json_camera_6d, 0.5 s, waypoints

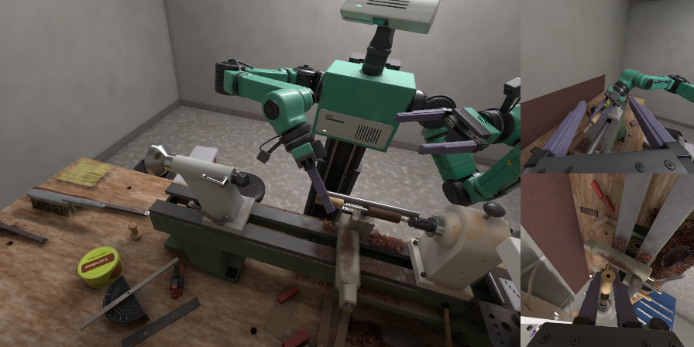R 144 66 508, 44 90 4, 21 -15 97, 20. L 291 -78 457, -99 8 -9, -12 -76 63, 80. Camera 660, 7 -76 -64
{"right": {"position": [0.144, 0.066, 0.508], "rotation": [-0.875, 0.414, 0.252, 0.210, -0.145, 0.967], "gripper": 0.020}, "left": {"position": [0.291, -0.078, 0.457], "rotation": [0.015, -0.640, -0.768, -0.121, -0.764, 0.634], "gripper": 0.080}}

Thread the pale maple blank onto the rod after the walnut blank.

{"right": {"position": [0.189, 0.077, 0.500], "rotation": [-0.874, 0.415, 0.252, 0.210, -0.145, 0.967], "gripper": 0.011}, "left": {"position": [0.292, -0.078, 0.457], "rotation": [0.015, -0.640, -0.769, -0.121, -0.764, 0.634], "gripper": 0.080}}
